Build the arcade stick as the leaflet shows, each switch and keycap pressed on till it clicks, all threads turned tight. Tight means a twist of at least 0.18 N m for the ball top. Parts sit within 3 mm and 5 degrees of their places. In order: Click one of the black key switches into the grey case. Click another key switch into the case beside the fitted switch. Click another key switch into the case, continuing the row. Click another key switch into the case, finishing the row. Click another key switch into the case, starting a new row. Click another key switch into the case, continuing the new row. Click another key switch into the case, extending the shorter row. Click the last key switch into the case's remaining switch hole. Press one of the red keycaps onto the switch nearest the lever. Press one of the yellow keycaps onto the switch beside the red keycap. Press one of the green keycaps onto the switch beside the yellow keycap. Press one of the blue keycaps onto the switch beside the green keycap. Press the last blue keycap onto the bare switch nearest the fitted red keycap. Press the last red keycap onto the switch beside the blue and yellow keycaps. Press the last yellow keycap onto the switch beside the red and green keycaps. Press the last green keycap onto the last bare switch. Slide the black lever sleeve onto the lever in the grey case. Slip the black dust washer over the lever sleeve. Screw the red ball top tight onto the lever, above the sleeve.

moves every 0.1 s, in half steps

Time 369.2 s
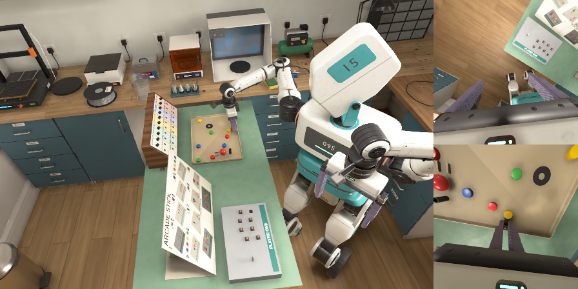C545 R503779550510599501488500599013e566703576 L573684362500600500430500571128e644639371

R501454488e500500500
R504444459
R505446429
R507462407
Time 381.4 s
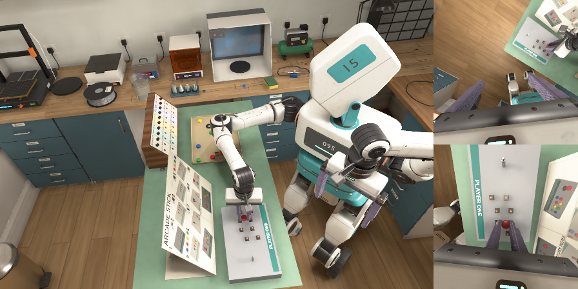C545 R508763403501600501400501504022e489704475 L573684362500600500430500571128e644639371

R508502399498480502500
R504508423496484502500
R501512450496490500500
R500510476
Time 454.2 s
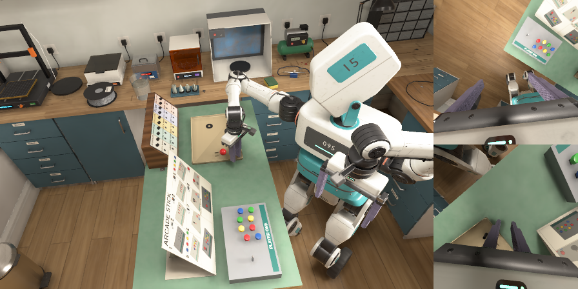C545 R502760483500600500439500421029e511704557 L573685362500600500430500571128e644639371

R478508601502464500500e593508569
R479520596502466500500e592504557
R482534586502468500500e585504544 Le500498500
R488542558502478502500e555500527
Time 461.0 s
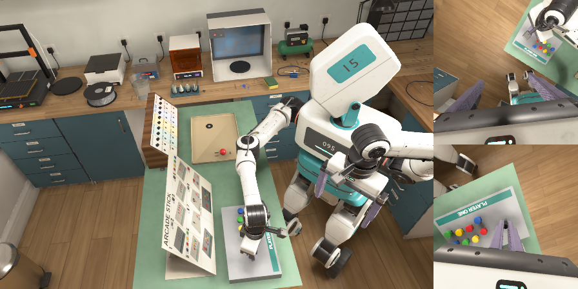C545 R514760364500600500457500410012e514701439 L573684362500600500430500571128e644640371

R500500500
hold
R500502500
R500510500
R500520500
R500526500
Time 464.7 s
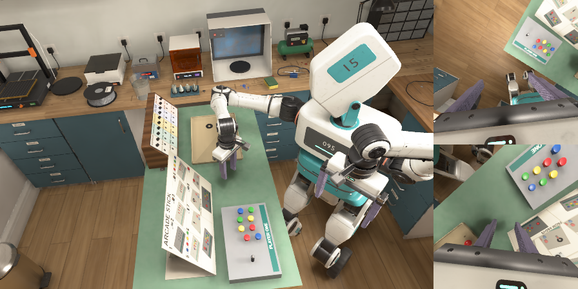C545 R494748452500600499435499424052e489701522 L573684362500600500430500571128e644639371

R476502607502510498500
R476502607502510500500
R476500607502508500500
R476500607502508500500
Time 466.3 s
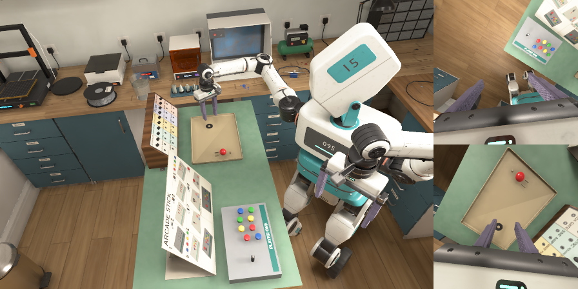C545 R472749547500600500416500446052e541694572 L573685362500600500430500571128e644639371

R477540595500510500500
R481562576500508500500
R489580549
R494580525502502502500
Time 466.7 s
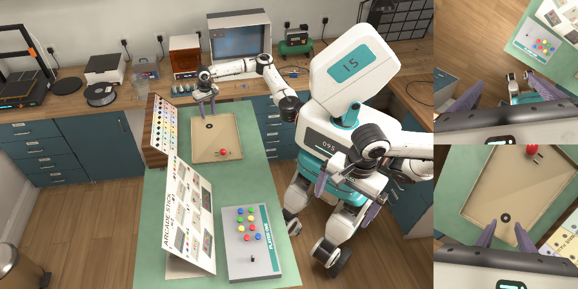C545 R469764561501600499413500450052e543694573 L573684362500600500430500571128e644640371

R497566506e500516502
R500542500
R500518498
hold
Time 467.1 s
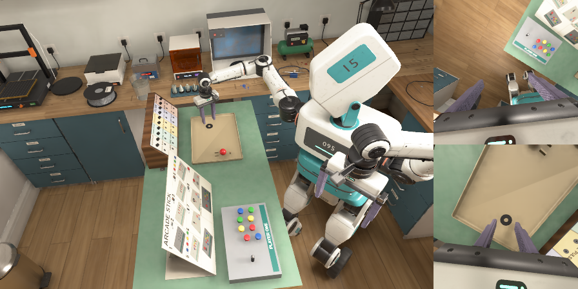C545 R469772562500600500413500450052e543696573 L573684362500600500430500571128e644640371

hold
hold
R500512500
R498528500
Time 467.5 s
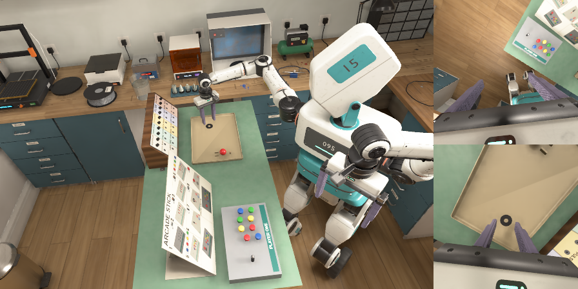C545 R469773562500600500413500450052e543696573 L573684362500600500430500571128e644640371

R498536498
R500536498
R500532500
R500526500
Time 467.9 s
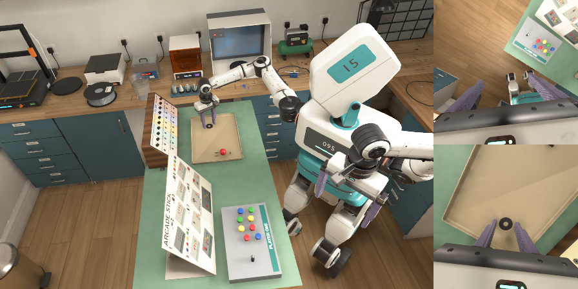C545 R468781562500600500413500450052e541697573 L573684362500600500430500571128e644640371

R500516500
hold
hold
R500506500500500500460
R500506500500500500460
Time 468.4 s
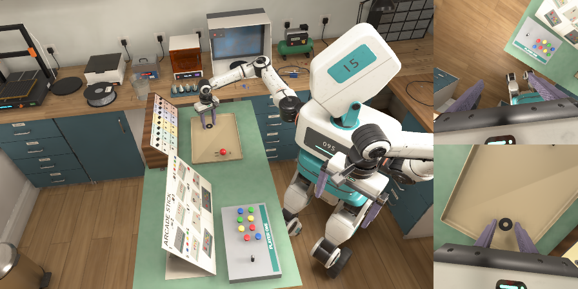C545 R468781561500600500413500450052e541697573 L573685362500600500430500571128e644640371

R500506500500500500460
hold
R500506500500500500461
hold
R500494500
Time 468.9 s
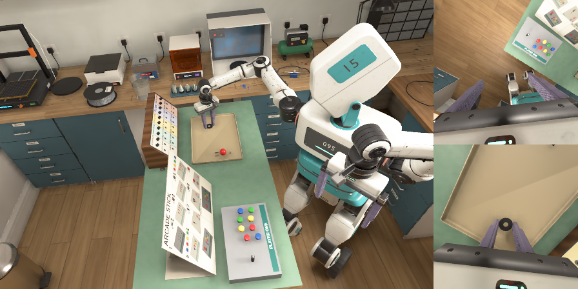C545 R468781561500600500413500450039e541697573 L573685362500600500430500571128e644640371

R500472500
R502440496e510496503
R503414488e512494503
R507412469
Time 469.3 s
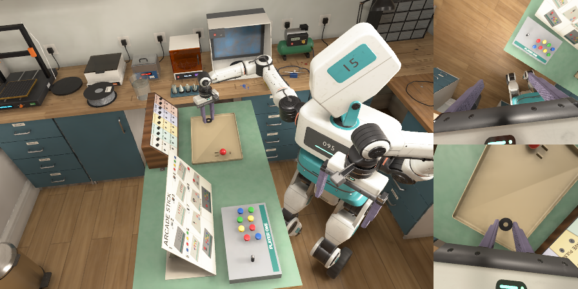C545 R469767559500600500413500450039e543696573 L573684362500600500430500571128e644639371

R514426442500502498500
R520448418
R523470403500502500500
R522488399498502500500e481508496
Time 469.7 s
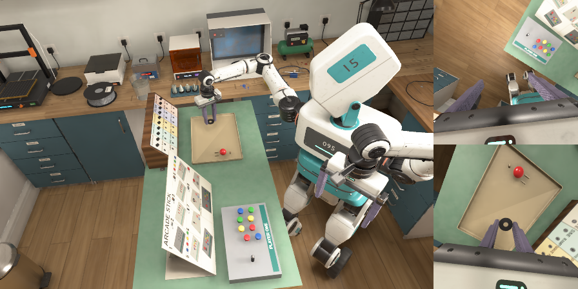C545 R473757541499600501412500452039e542693573 L573684362500600500430500571128e644640371

R524496397498502498500
R524500395498502498500
R524502395498502498500
R522500395498504500500
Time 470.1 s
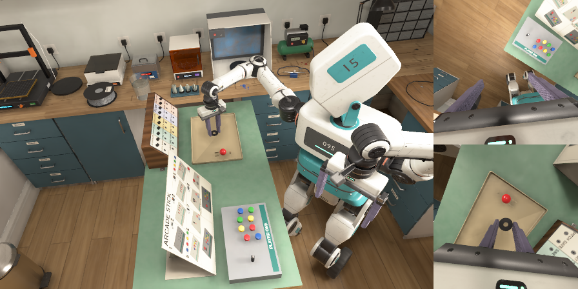C545 R478757518500600501412500453039e534695570 L573684362500600500430500571128e644639371

R524500397
R524500397498502498500
R522500397498502498500
R524502397498502500500
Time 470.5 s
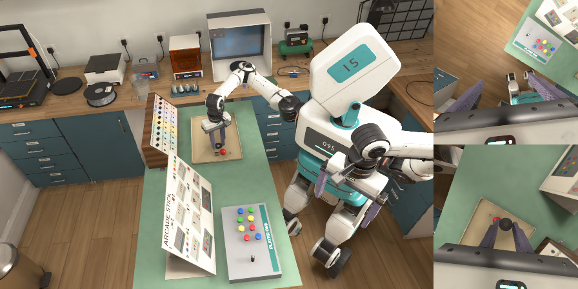C545 R483757496500600500411500455039e520698563 L573684362500600500430500571128e644639371

R524500397498502500500
R524500397500504500500
R522500397
R522500397498502500500
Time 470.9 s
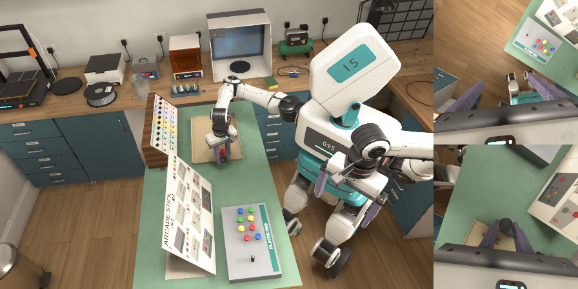C545 R489757473500600501410500457039e502706547 L573684362500600500430500571128e644639371

R522500397498502500500e439526408
R524500397498504500500e446518399
R524500397
R524500397500502500500
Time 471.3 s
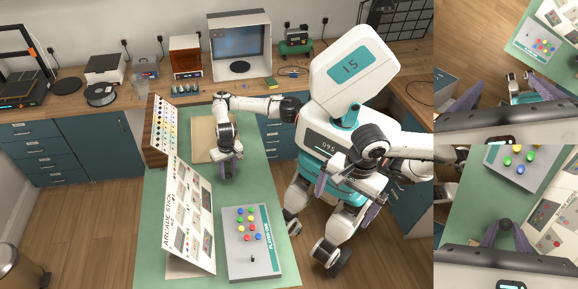C545 R494757450500600501409500459039e490711525 L573684362500600500430500571128e644640371

R524500397e472494398
R524502397498502500500e482474403
R522500397496504500500e491480404
R522500397e497484404
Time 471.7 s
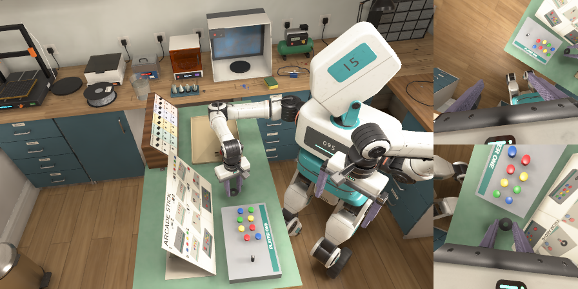C545 R499757427500600501408500461039e486708501 L573684362500600500430500571128e644639371

R522502397498502500500e502478403
R522500397498502500500e512476402
R524498397498502500500
R524500397498502500500
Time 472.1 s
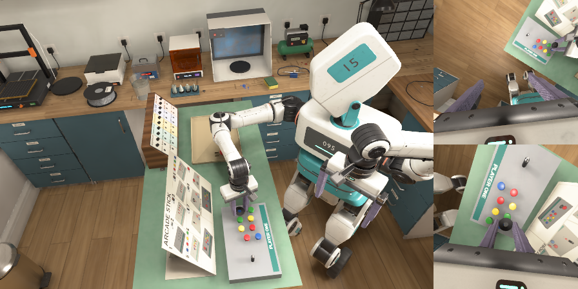C545 R505757405500600501407501463039e488704479 L573684362500600500430500571128e644639371

R522502397498502500500
R522502397496502500500
R522500397496502500500
R520500398498504502500
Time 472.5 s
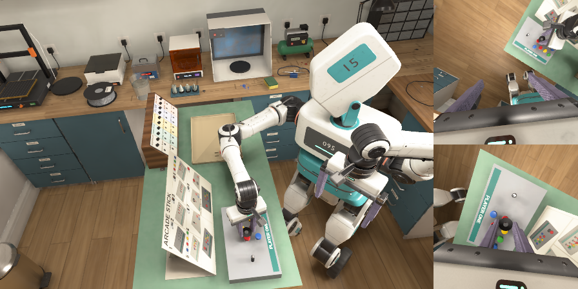C545 R510757382501600501407501465039e497702457 L573684362500600500430500571128e644639371

R520500398
R517504412
R512512437496502500500
R504512463
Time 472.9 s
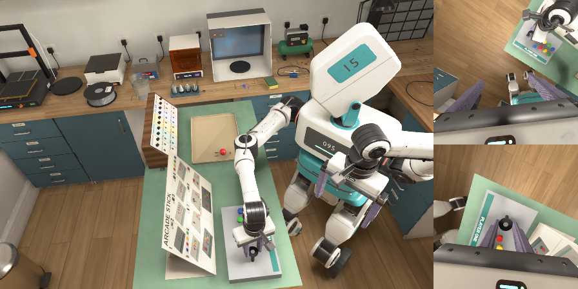C545 R514758366500600501406501466039e512700440 L573684362500600500430500571128e644639371

R501508486
hold
hold
hold
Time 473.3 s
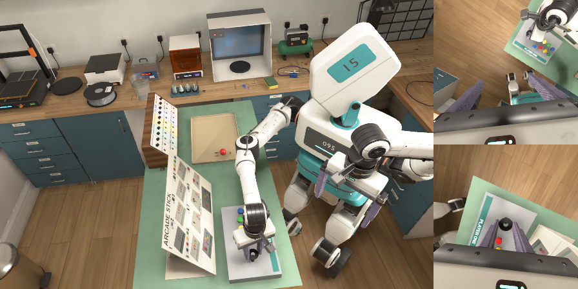C545 R514759364500600500406500466039e513701439 L573684362500600500430500571128e644639371

R500508500
R498516500
R498520500
R500520500
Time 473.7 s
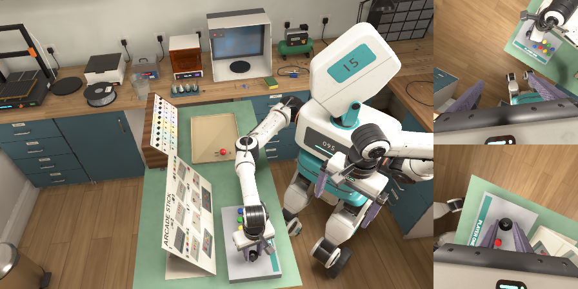C545 R513762365500600500406500466039e513702439 L573684362500600500430500571128e644639371

R500516500
R500510498
hold
R502502496
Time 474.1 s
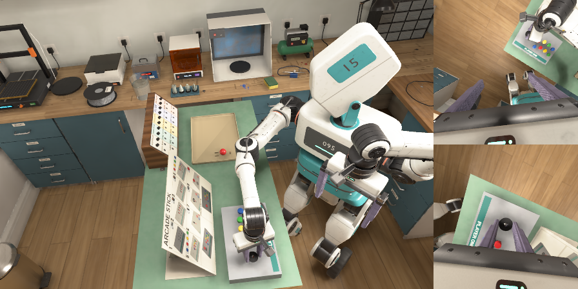C545 R513764364500600500406500466039e513703439 L573684362500600500430500571128e644639371

R498502500
R494500505
R498500504
R504500504
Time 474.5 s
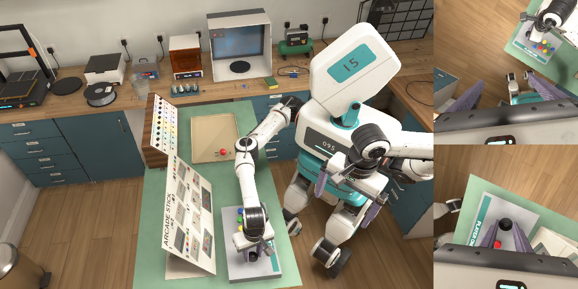C545 R513764364500600500406500466039e513704440 L573684362500600500430500571128e644639371

R504500502
R500500496
R498502496
R500504500
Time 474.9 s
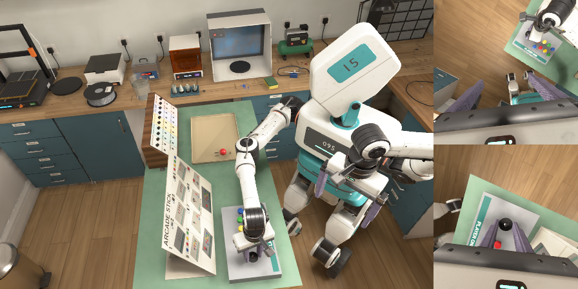C545 R513765364500600500406500466039e513704439 L573684362500600500430500571128e644639371

hold
hold
hold
R500510500
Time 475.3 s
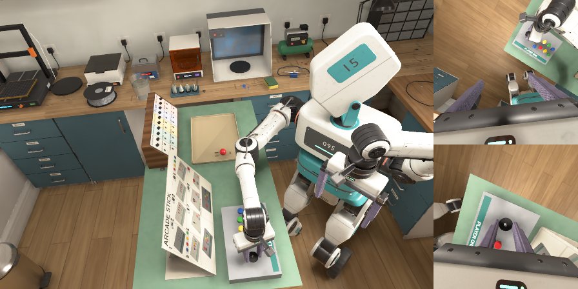C545 R514765364500600500406500466039e513704439 L573684362500600500430500571128e644639371

R500522500
R498528500
R500526500
R500520500
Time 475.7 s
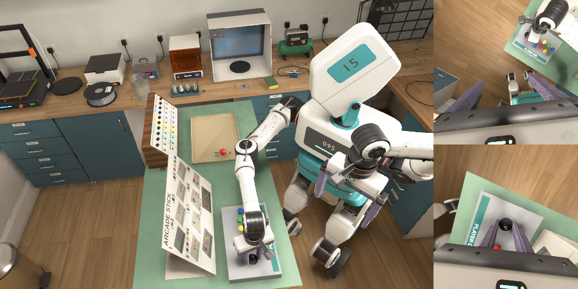C545 R514771364500600500406500466039e513707440 L573684362500600500430500571128e644639371

R500514500
hold
R500502500
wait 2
R500502500500500500510
hold
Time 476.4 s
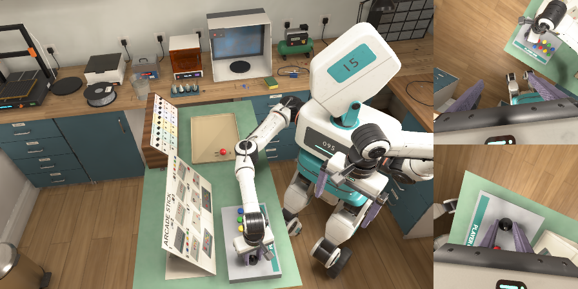C545 R513772364500600500406500466039e513707440 L573684362500600500430500571128e644639371

hold
hold
hold
hold
R500490500
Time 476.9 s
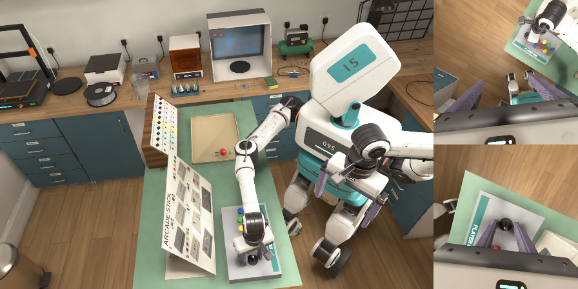C545 R513772365500600500406500466049e513707440 L573684362500600500430500571128e644639371

R500468500
R500438502
R499414508500498500500
R494410525
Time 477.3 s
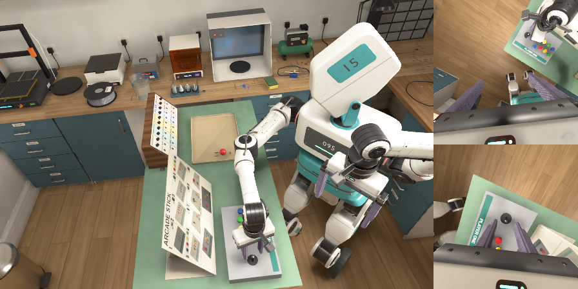C545 R513760365500600500406500466049e512701440 L573684362500600500430500571128e644639371

R491420551500496500500
R485440576502494500500
R483462592502492500500e438480581
R482484600502490500500e439484590
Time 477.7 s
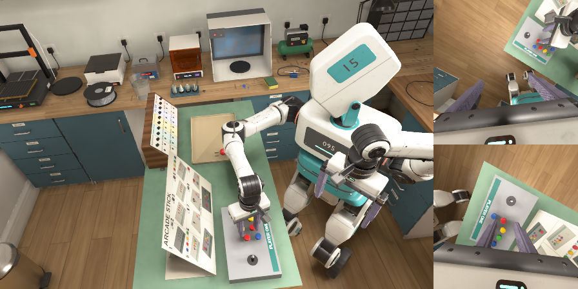C545 R510745383499600499408499461049e501695453 L573685362500600500430500571128e644639371

R482496604502490498500
R482500604502492498500
R482502604502492498500e461492598
R482502604504490498500e470488601
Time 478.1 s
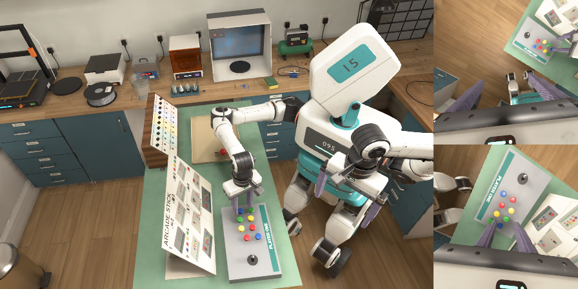C545 R506745403499600499411499455049e490694475 L572684362500600500430500571128e644639371

R482502604502490498500e478496599
R482502604502492500500
R480502604502492500500
R480502604504490498500
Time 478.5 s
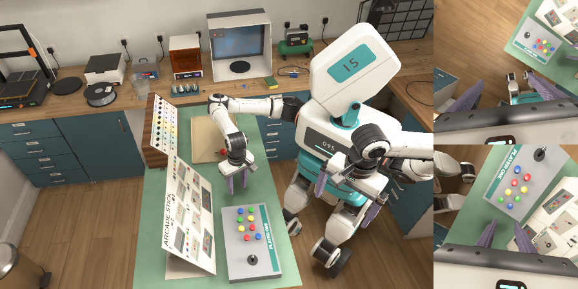C545 R502745429499600499414499448049e486694498 L573684362500600500430500571128e644639371

R482502604504490498500
R482500602502490500500
R482500602502492500500
R482502604502492498500
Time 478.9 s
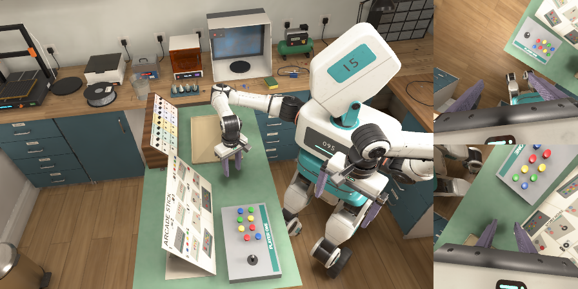C545 R498745451500600499418499443049e489698521 L573684362500600500430500571128e644639371

R480502604502490498500
R480500602502490500500
R482500602502492500500
R482502602502492500500
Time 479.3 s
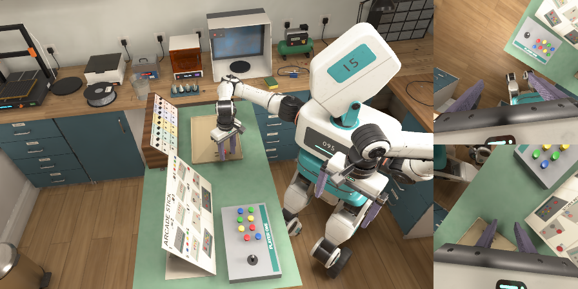C545 R494745471500600499422500437049e499702543 L573684362500600500430500571128e644639371

R482502602502490500500
R482504602502490500500
R482512602502492500500
R481532594502492500500
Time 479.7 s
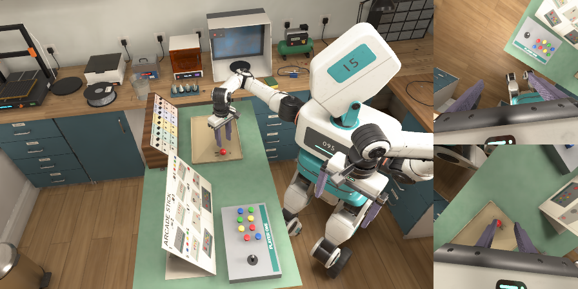C545 R490747496500600499427500432049e516705560 L573684362500600500430500571128e644639371

R484554580502494502500e573516547
R490570557502496502500e559514532
R495578531e540506522
R497572512502498500500e521498510
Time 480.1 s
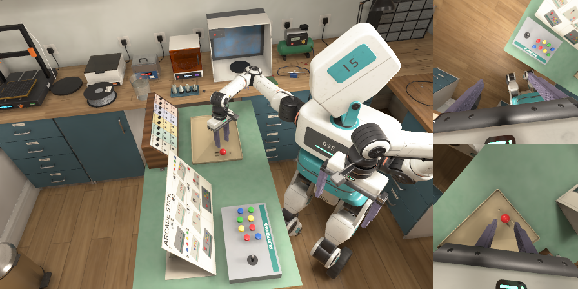C545 R488763507500600500429500430049e529707568 L573685362500600500430500571128e644639371

R498558504
R498536500
R502516500
hold
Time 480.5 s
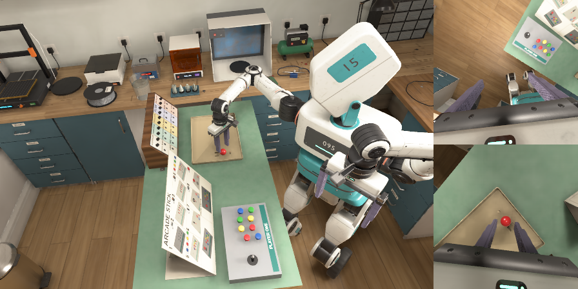C545 R488770507500600500429501429049e530707569 L573684362500600500430500571128e644639371

hold
hold
R498518500
R498538502
R498544500
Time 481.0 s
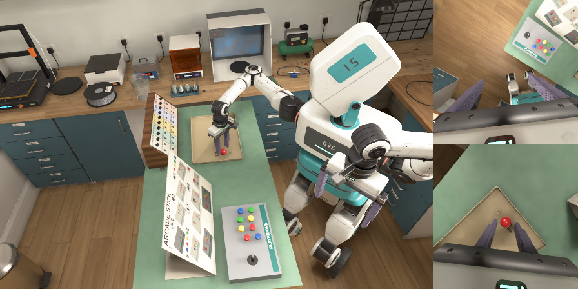C545 R487774507501600501429501429049e530706569 L573684362500600500430500571128e644639371

R500536500
R500522500
hold
hold
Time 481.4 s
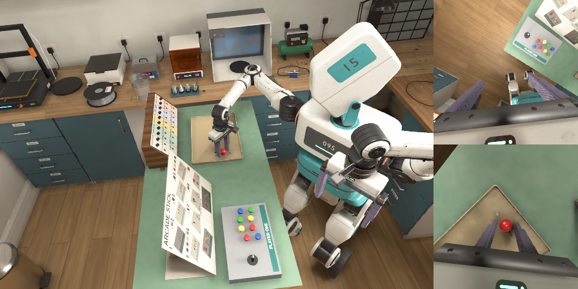C545 R487779507500600501429501429049e529706569 L573684362500600500430500571128e644639371

R500498500498500500460
R500498500498500500460
R500500500500500500460
hold
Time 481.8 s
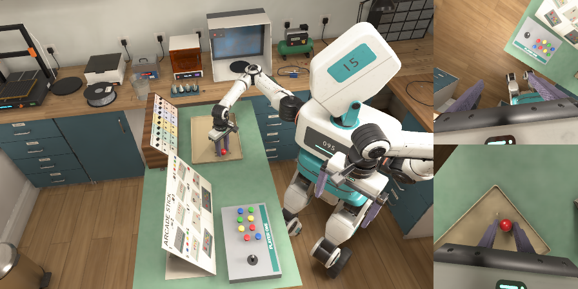C545 R487779507500600500429500429043e530706569 L573684362500600500430500571128e644639371

R500500500500500500466
hold
R500496500
R500476500
R500452498e500510500
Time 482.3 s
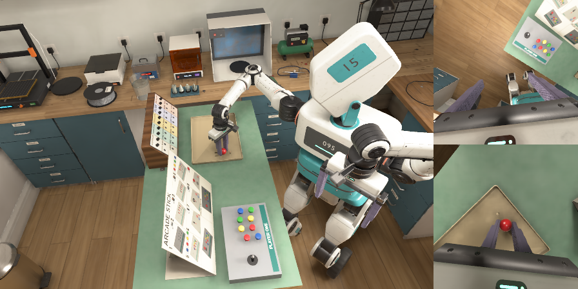C545 R487777507500600500429500429033e530706569 L573684362500600500430500571128e644639371

R501426492e492512497
R504410480
R509418453
R515436426
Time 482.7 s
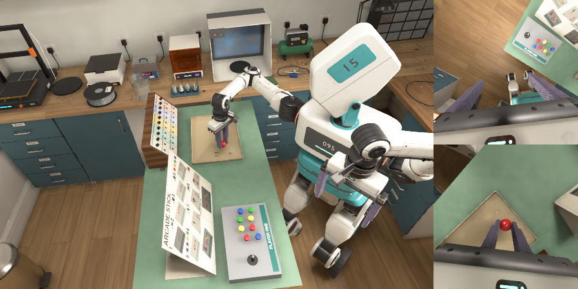C545 R488759502500600500429500429033e525707566 L573684362500600500430500571128e644639371

R517460408502498500500
R518478400500496500500
R520492396
R520498396
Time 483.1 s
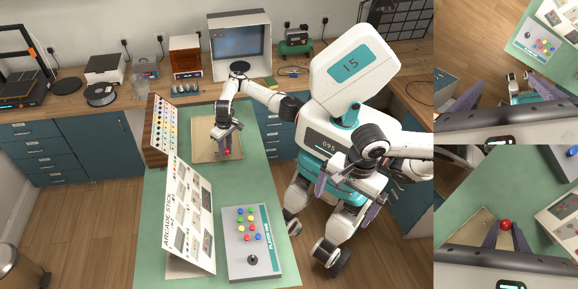C545 R492753481500600501431500428033e507704552 L573684362500600500430500571128e644639371

R520500394498498498500
R520500394e441484407
R518500396498498500500e448484403
R518500396e456490400
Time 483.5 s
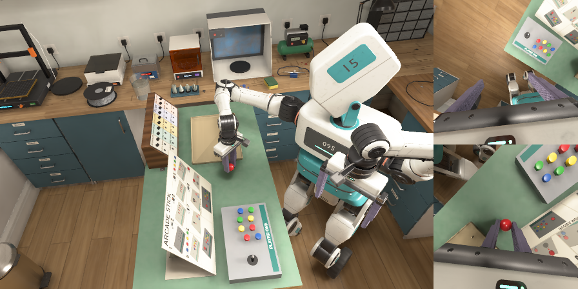C545 R496753457500600501431501427033e492701531 L573684362500600500430500571128e644640371

R520502396498498500500e465488395
R518500396e473492394
R518498396498498500500e482492395
R520500396498498500500
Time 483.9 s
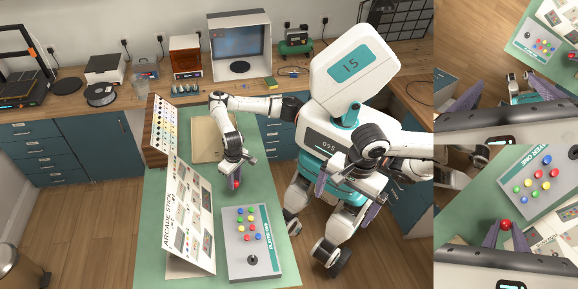C545 R501753434501600501432501426033e486699506 L572684362500600500430500572128e644639371

R520500396498498502500
R518500396
R518500396498498500500
R518500396498496500500
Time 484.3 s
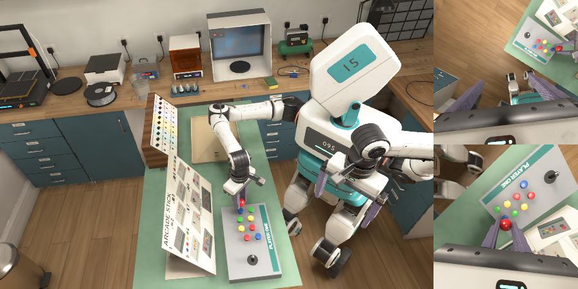C545 R505753411500600501433501426033e487698483 L573684362500600500430500571128e644639371

R516500396
R516500396
R516500396498498500500
R516500396
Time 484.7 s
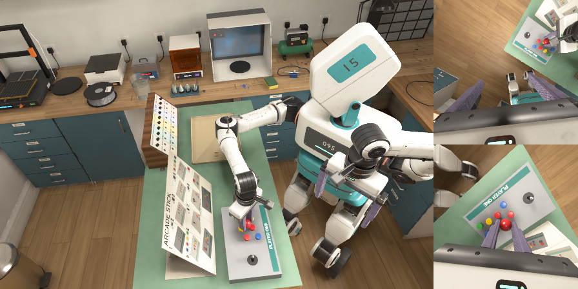C545 R510754388501600501434502424033e496697460 L573684362500600500430500571128e644639371

R516500396496498502500
R514500402
R510506423498498502500
R505512449498498502500
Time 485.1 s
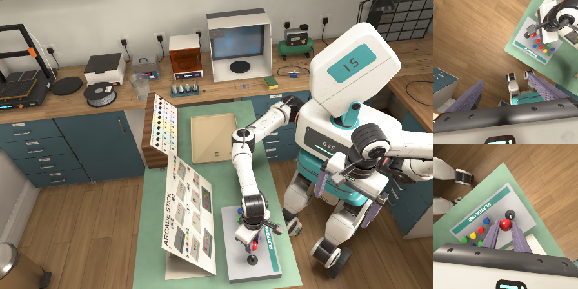C545 R514754368501600501435501424033e511696441 L573684362500600500430500571128e644639371

R500510476
hold
R496500500
hold
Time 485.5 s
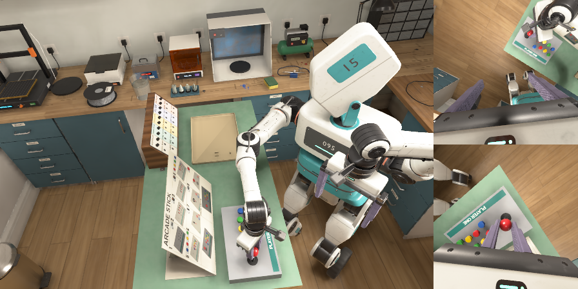C545 R514756365500600500436500423033e514697439 L573684362500600500430500571128e644639371

R498502500
R498510500
R496518500
R496520500
